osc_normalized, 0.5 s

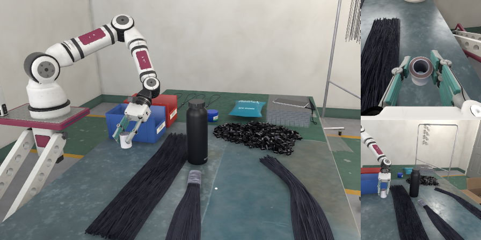R 181 -394 115, -81 16 -56, 18 98 3, 38. Camera -723 -905 575, 89 28 -36, 29 -96 -3

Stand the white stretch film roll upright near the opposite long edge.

[-0.377, 0.460, -0.356, -0.009, 0.051, -0.443, 0.52]
